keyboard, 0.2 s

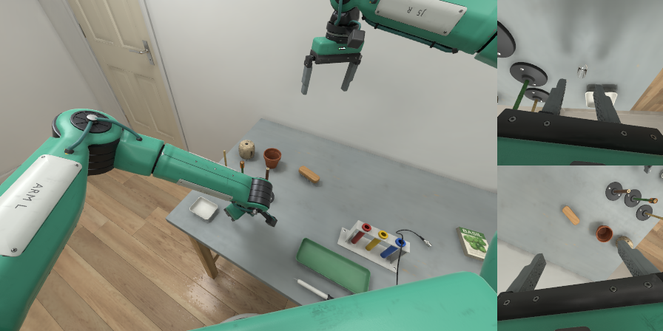R 214 262 548, 0 100 0, -99 0 -17, 110. L -49 615 375, -35 87 34, -70 0 -71, 42. Camera 1474, 0 73 69, 100 0 0

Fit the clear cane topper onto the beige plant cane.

L> a2 f7 w1
